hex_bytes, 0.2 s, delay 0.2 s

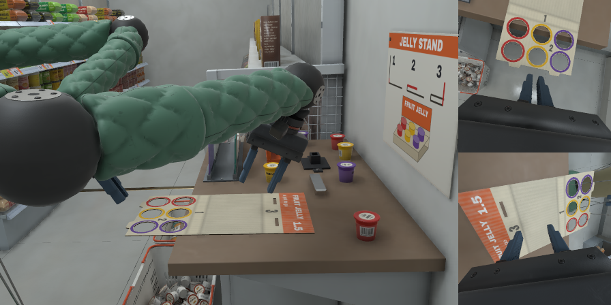R 42 305 782, -42 91 2, -91 -42 2, 51. L -248 329 803, 50 87 -3, -7 0 -100, 10. Base. Camera 375, -2 29 96, 100 5 0

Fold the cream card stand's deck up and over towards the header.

8008008008008008008DF800800800800800800E7C800800800
